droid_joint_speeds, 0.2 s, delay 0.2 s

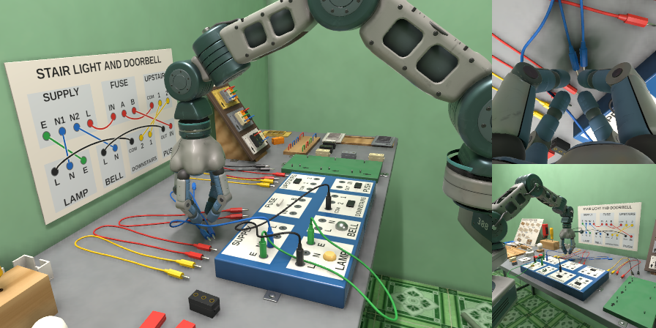R joints -8 39 45 76 -1 60 -169, 629 -218 66, 0 1 -100, -75 66 1, 21, tips 0 -20 157, 19 0 157, 0 20 157, -20 0 157. Torso joints 572. Base. Camera 651 449 396, -16 -93 -33, -98 18 -5

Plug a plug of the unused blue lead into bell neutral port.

[0.66, -0.50, 0.64, -0.85, -1.07, 0.53, 0.38, 0.85, 0.000, 0.000, 0.000, 0.000, 0.000, 0.000, 0.000, 0.000, 0.000, 0.000, 0.000, 0.000, 0.000, 0.000, 0.000, 0.00]
